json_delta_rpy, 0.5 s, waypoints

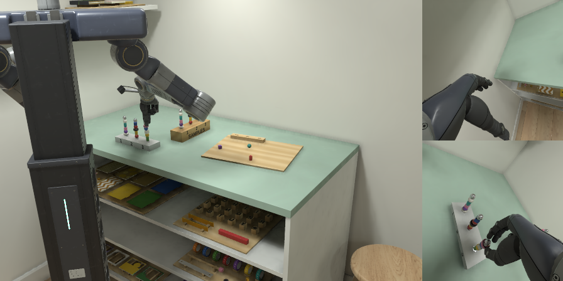R 473 -250 123, 0 0 -100, 100 -7 0, 18, tips 15 30 124, 24 63 125, 6 63 125, -10 41 66, -22 39 59. L 495 182 246, 0 0 -100, -100 0 0, 96, tips 15 12 123, 21 -106 124, 4 -106 125, -13 -107 122, -28 -104 102. Base. Camera -1255 -245 683, 92 -15 -36, -17 -98 -2

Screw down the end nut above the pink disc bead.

{"right": {"position": {"x": -0.9, "y": 7.0, "z": -0.7}, "grip": 0.07, "thumb": {"thumb_x": 0.0, "thumb_y": 5.0, "thumb_z": 0.0}, "index": {"index_x": 0.1, "index_y": -7.2, "index_z": 0.1}, "middle": {"middle_x": 0.0, "middle_y": -3.6, "middle_z": 0.1}, "ring": {"ring_x": 0.0, "ring_y": 0.1, "ring_z": -0.3}, "little": {"little_x": 0.2, "little_y": 0.0, "little_z": 0.0}}, "left": {"position": {"x": 0.0, "y": 0.1, "z": 0.0}}, "base": {"forward": 0.1, "left": 0.0, "turn_left": 0.0}}
